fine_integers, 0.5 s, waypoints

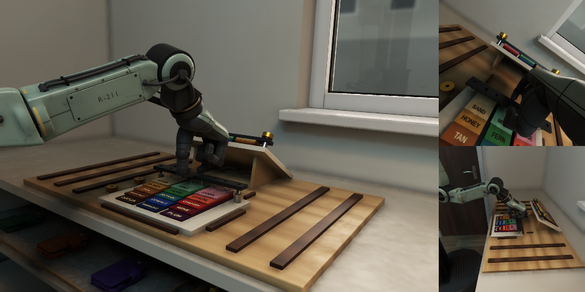R 533 -252 59, 2 8 -100, 95 -32 -1, 8, tips 22 36 129, 24 73 131, 8 54 76, -14 51 68. Camera -167 -533 277, 93 31 -20, 32 -95 3
53323,-25192,5929,-25079,-17958,-1018,828,2199,3602,12923,2369,7322,13145,825,5359,7599,-1358,5116,6792

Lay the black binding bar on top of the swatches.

53284,-25171,4833,-25136,-18034,-987,0,2300,4610,12491,2545,6326,12645,823,5362,7590,-1356,5120,6785
